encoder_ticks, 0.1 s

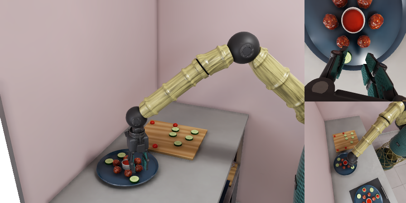R joints 137 -11 15 85 -4 -51 72, 814 27 868, 0 -1 -100, -78 -63 1, 45. Torso joints 481. Base. Camera 383 1049 1659, 31 -86 -41, -94 -33 -1
3602,1920,2222,3010,2007,1464,2868,45,481,0,0,2048

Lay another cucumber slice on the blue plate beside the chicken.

3632,1957,2205,3069,1999,1485,2838,45,481,0,0,2048
